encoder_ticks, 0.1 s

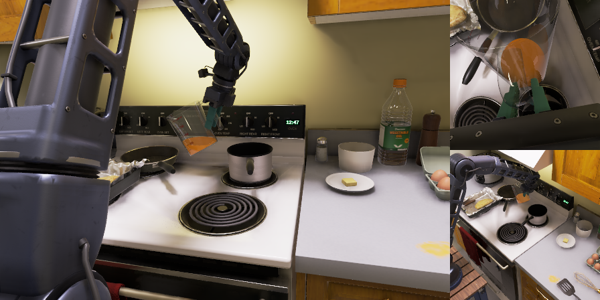R joints -3 27 -8 95 30 60 81, 885 -29 176, 6 37 -93, 99 -17 0, 22. Camera -35 -348 394, 91 28 -30, 27 -96 -5
2009,2350,1958,3124,2387,2732,2970,22

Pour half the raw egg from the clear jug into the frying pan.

1995,2352,1953,3120,2371,2730,2988,0
